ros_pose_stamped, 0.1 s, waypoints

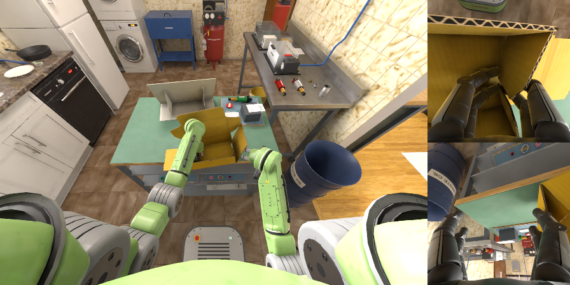R 463 -215 935, 55 -15 -82, 28 96 2, 123, tips 18 -70 147, 18 68 148, -18 67 149, -18 -70 148. L 523 111 828, 1 11 -99, -7 99 11, 0, tips 18 9 147, 18 -4 144, -18 -5 144, -18 9 147. Base. Head 0 54. Camera 100 -1 1558, 58 0 -81, 0 -100 0
right_pose: {position: {x: 0.4629, y: -0.2155, z: 0.9353}, orientation: {x: 0.137, y: 0.944, z: -0.034, w: 0.298}}
right_gripper: {position: 0.1228}
right_thumb: {thumb_x: 0.0185, thumb_y: -0.0705, thumb_z: 0.1475}
right_index: {index_x: 0.0184, index_y: 0.0683, index_z: 0.1478}
right_middle: {middle_x: -0.0184, middle_y: 0.0670, middle_z: 0.1485}
right_ring: {ring_x: -0.0184, ring_y: -0.0695, ring_z: 0.1479}
left_pose: {position: {x: 0.5231, y: 0.1112, z: 0.8281}, orientation: {x: -0.035, y: 0.998, z: 0.053, w: 0.005}}
left_gripper: {position: 0.0000}
left_thumb: {thumb_x: 0.0181, thumb_y: 0.0093, thumb_z: 0.1473}
left_index: {index_x: 0.0184, index_y: -0.0038, index_z: 0.1438}
left_middle: {middle_x: -0.0184, middle_y: -0.0046, middle_z: 0.1439}
left_ring: {ring_x: -0.0184, ring_y: 0.0091, ring_z: 0.1467}
base: {forward: 0.0000, left: 0.0000, turn_left: 0.000}
head: {pan: 0.001, tilt: 0.949}

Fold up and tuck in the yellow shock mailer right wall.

right_pose: {position: {x: 0.4718, y: -0.2040, z: 0.9365}, orientation: {x: 0.116, y: 0.955, z: -0.019, w: 0.271}}
right_gripper: {position: 0.0990}
right_thumb: {thumb_x: 0.0185, thumb_y: -0.0577, thumb_z: 0.1505}
right_index: {index_x: 0.0184, index_y: 0.0496, index_z: 0.1515}
right_middle: {middle_x: -0.0184, middle_y: 0.0502, middle_z: 0.1515}
right_ring: {ring_x: -0.0184, ring_y: -0.0507, ring_z: 0.1517}
left_pose: {position: {x: 0.5204, y: 0.1102, z: 0.8158}, orientation: {x: -0.034, y: 0.998, z: 0.051, w: -0.001}}
left_gripper: {position: 0.0004}
left_thumb: {thumb_x: 0.0187, thumb_y: -0.0049, thumb_z: 0.1403}
left_index: {index_x: 0.0184, index_y: 0.0088, index_z: 0.1384}
left_middle: {middle_x: -0.0184, middle_y: 0.0081, middle_z: 0.1379}
left_ring: {ring_x: -0.0184, ring_y: -0.0093, ring_z: 0.1381}
base: {forward: 0.0000, left: 0.0004, turn_left: 0.000}
